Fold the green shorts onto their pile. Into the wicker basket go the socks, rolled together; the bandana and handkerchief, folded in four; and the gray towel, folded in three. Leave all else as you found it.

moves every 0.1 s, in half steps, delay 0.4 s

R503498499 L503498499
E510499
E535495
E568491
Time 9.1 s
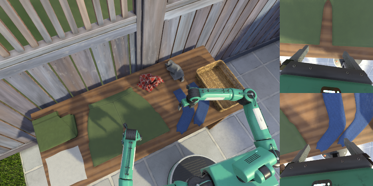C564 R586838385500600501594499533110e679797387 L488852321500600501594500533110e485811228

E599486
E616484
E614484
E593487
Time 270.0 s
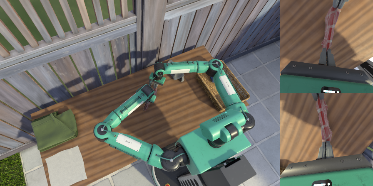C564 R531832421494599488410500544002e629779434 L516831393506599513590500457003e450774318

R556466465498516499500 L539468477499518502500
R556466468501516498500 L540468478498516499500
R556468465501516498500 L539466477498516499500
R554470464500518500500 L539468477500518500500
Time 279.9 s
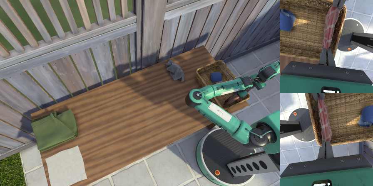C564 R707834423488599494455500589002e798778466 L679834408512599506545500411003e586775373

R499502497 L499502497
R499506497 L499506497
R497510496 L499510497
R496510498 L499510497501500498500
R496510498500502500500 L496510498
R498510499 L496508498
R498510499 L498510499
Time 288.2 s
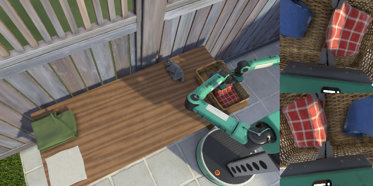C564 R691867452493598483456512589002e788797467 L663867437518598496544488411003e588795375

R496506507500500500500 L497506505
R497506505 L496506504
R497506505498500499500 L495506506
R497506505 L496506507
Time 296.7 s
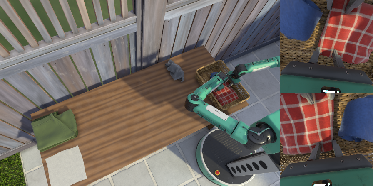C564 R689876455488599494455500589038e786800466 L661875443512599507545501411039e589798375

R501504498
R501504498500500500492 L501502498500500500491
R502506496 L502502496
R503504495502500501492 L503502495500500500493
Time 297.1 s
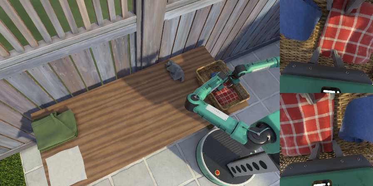C564 R688877455488599494455500589038e786801466 L661876442513599506545500411039e589799375

R504504493 L504500493
R504504493500500500492 L504500493500500500492
R504504491 L504502493
R504504491500500500492 L503504495500500500494
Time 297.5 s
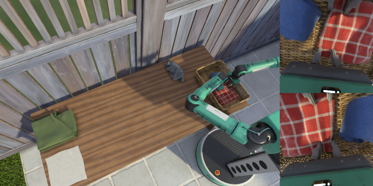C564 R688877454488599494455500589023e786801466 L661876442513599506545500411023e590799375

R504504491 L503504495
R504504491500500500495 L504504493500500500495
R504504491500500500495 L504504491
R504508493 L504504493
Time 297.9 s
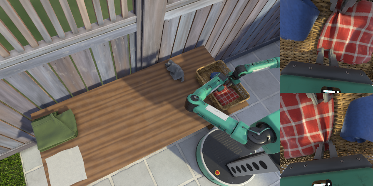C564 R689877454488599494455500589011e786801466 L662877441513599506545500411008e589799375

R504506493
hold
R503506495498500499490
R502504496
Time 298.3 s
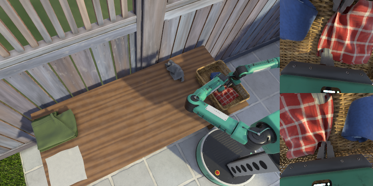C564 R689877453487599495455499589006e787801466 L662877440513599507545500411000e589800375

hold
hold
hold
hold
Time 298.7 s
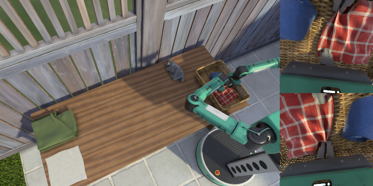C564 R690877452488599494455500589004e787801466 L662877440513599507545500411000e589800375

hold
L501498498500500500506
L501492498500500500509
L501484498
L500478500500500500516
L498478504
L496484507500500500517
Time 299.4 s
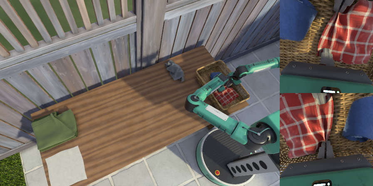C564 R690876452488599494455500589003e787801466 L662877440513599507545500411008e589799375

L495492511
L494500513
L496510509500500500503
L498518504
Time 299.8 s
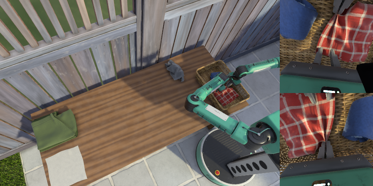C564 R690876452488599494455500589003e787801466 L662873440513599506545500411034e589797375

L500518500
L501512498
hold
hold
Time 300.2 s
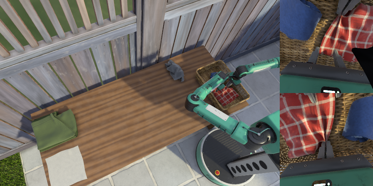C564 R690876452488599494455500589003e787801466 L661874443513599506545500411044e590799375

hold
L498500499
L500504500
L501506498
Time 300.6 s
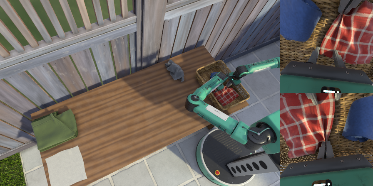C564 R690876452488599494455500589003e787801466 L661876443513599506545500411044e590800375

L503506499
L501506498
L501506498
hold
hold
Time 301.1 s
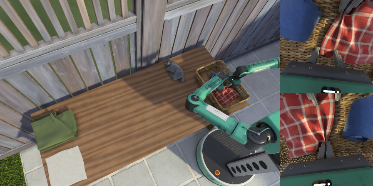C564 R690876452488599494455500589003e787801466 L661877443513599506545500411044e590800375

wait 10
L501506498500500500494
L502506496
L503506495502500501492
L503504495
R501508498 L503506495500500500494
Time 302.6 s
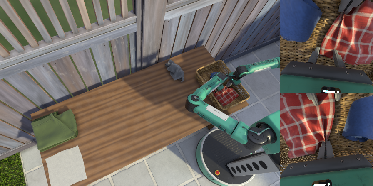C564 R690876452488599494455500589003e787801466 L661877443513599506545499411039e590800376

L504506493500500500500
L504504493500500500494
hold
L501506494500500500493
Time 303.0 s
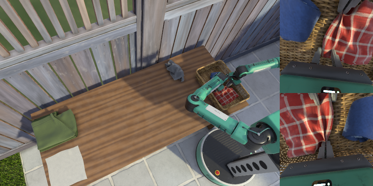C564 R690876452488599494455500589003e787801466 L661877442513599506545500411025e590800376

L502506492
L502506492502500501495
hold
L503506495500500500495
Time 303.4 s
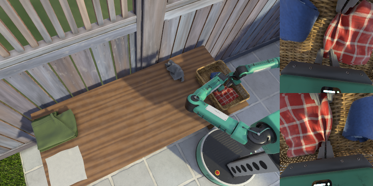C564 R690876452488599494455500589003e787801466 L662877441513599506545499411013e590800375

L504506493498500499495
hold
L501506494500500500500
hold
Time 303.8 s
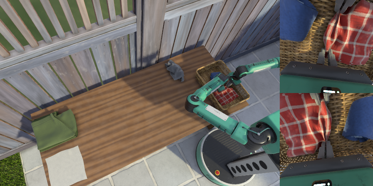C564 R690876452488599494455500589003e787801466 L662877440512599507545500411005e590800375

L502506496500500500490
L502506496
hold
hold
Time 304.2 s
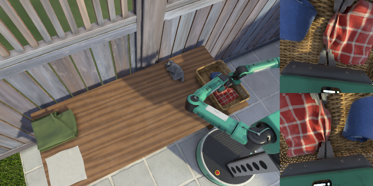C564 R690876452488599494455500589003e787801466 L662877440513599507545500411005e589800375

R502502496 L501500494
R503496495 L502492492
R504484493 L505480489
R505472489 L507466486
R507464486 L509460482
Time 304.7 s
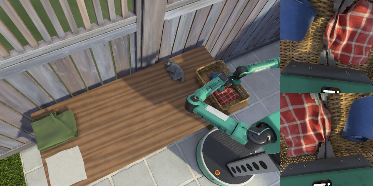C564 R690876452488599494455500589003e787801466 L663877439513599507545500411004e589800375

R508462484 L508458479
R510462480 L510462476497500501500
R512464477 L512464477
R513464473 L512464475
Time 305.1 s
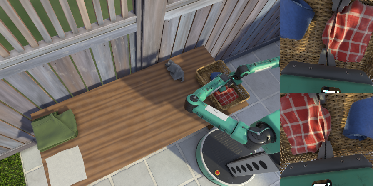C564 R690872451488599494455500589003e788799466 L664872438513599507545500411004e588799374

R514464471 L514464471
R514466471 L514466471
R514466471 L514466471e495482497
R513466473 L514466471e495480497
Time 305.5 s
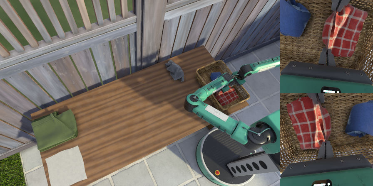C564 R693864446488599494455500589003e791795467 L666863432512599506545499411004e587794373

R513466473 L514466471e496482498
R514466471 L513466473e496482498
R514466471 L513466473
R513466473e502478501 L513464473
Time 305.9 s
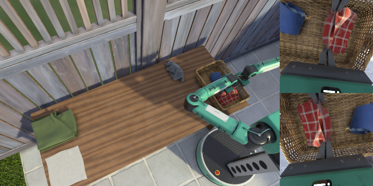C564 R696857440488599494455500589003e793792467 L669856426512599506545499411004e586790372

R512464475 L513464473
R511462479 L510464476
R509460482 L507460481
R507458486 L506456487
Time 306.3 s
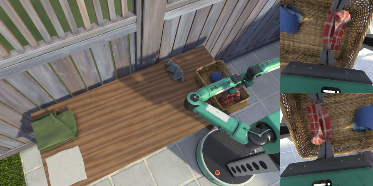C564 R698850435487599494455500589003e794788467 L672849421512599506545499411004e585786372

R505456489 L505456489
R504454491 L504454491
R504456491 L504456491
R504458491 L504458491
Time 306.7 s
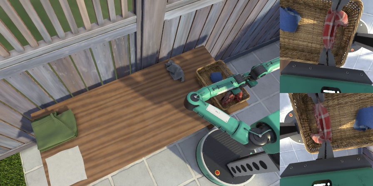C564 R700842431487599494455500589003e795785467 L673842418512599506545499411004e585783371

R504462491 L504460491
R504470493 L504470493
R503480495 L503480495
hold
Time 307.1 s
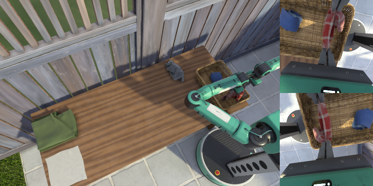C564 R701832430487599494455500589003e795779467 L674832416512599505545499411004e585777371

hold
hold
R499498497
hold
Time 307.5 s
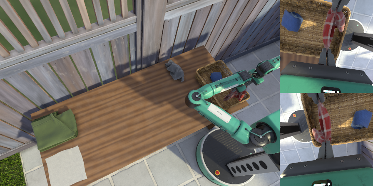C564 R701828429487599494455500589003e795777467 L675827415512599505545499411004e585775371

R501498498 L499498497
hold
hold
hold
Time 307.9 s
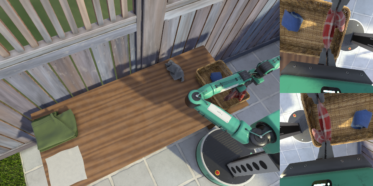C564 R701828429488599494455500589003e795777467 L675827415512599505545499411004e585775371

hold
hold
hold
hold
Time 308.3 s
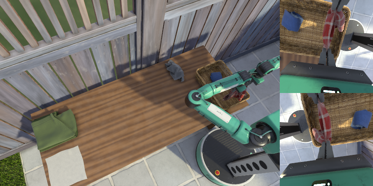C564 R701828429487599494455500589003e795777467 L675827415512599505545499411004e585775371

hold
hold
hold
hold
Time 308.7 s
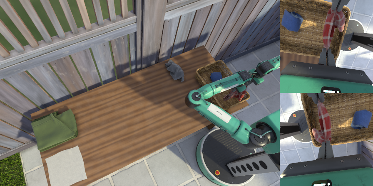C564 R701828429487599494455500589003e795777467 L675827415512599505545499411004e585775371

hold
hold
hold
R502502496 L502502496
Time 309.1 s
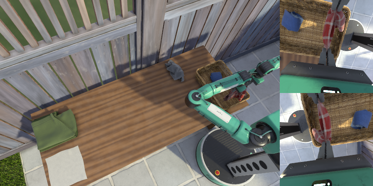C564 R701828429487599494455500589003e795777467 L675827415512599505545499411004e585775371

R503506495 L503506495
R504512491 L504512491e498502499
R504516487e502502501 L504518487
R505522485e502504501 L505522485502502501500
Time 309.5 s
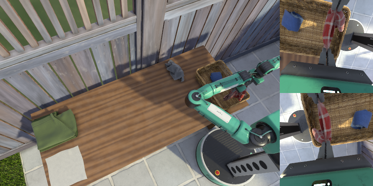C564 R701828429487599494455500589003e795777467 L675827415512599505545499411004e585775371

R506524483e499514502 L507526486
R508526484e502520501 L507526486
R508524484 L508526484501500498500
R508524484 L508526484
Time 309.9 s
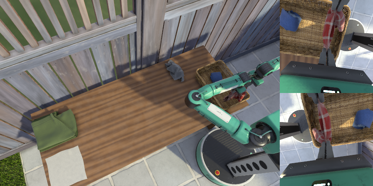C564 R702832427487599494455500589003e795778467 L676831413512599506545500411004e585776371

R504518487 L504518487
R503514490 L504516488
R504508493 L504510493
R503504495 L502504496
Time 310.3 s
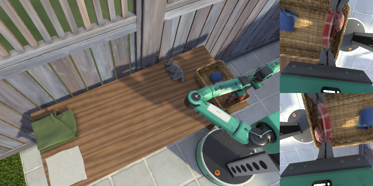C564 R704837424487599494455500589003e795782467 L677837410513599506545500410004e584780371

hold
hold
hold
hold
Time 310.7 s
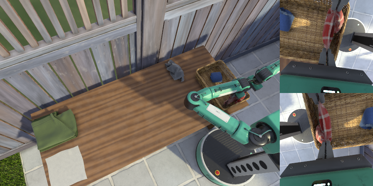C564 R704840422487599494455500589003e795783467 L678840409513599506544500410004e585781371

hold
hold
hold
R492502516 L492502516
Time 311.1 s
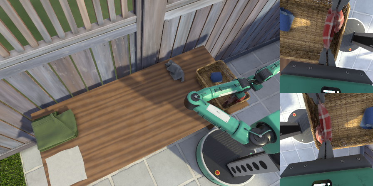C564 R704840422488599494455500589003e795783467 L678840409513599506544500410004e585781371

R483508534 L483508534
R478520545498500499500 L478518545
R477528547496500498500 L477528547498498499500
R479534543495500497500 L479534541495498497500
R481538538495500497500 L482538536493500496500
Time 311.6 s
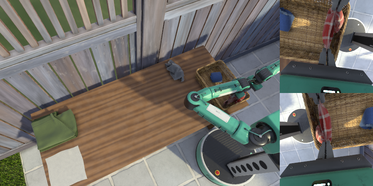C564 R703840425488599494455500589003e795784467 L677840411513599506544500410004e584782371

R485538530496500498500 L483538530495500497500
R485534526496500498500e490510502 L485536526496500498500
R487532522e488512501 L488532523498500499500
R487532522498500499500e487516500 L488532523496500498500
